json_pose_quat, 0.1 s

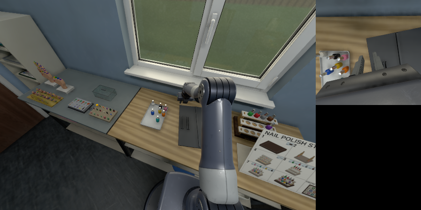R 673 193 137, 33 9 -94, 28 -96 0, 28. Base. Camera 16 180 810, 63 21 -75, 32 -95 0
{"arm": {"position": [0.673, 0.193, 0.137], "rotation": [0.023, -0.975, -0.139, -0.174], "gripper": 0.028}, "base": [0.000, 0.000, 0.000]}

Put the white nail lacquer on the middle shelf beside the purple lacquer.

{"arm": {"position": [0.669, 0.254, 0.132], "rotation": [0.029, -0.973, -0.151, -0.172]}}
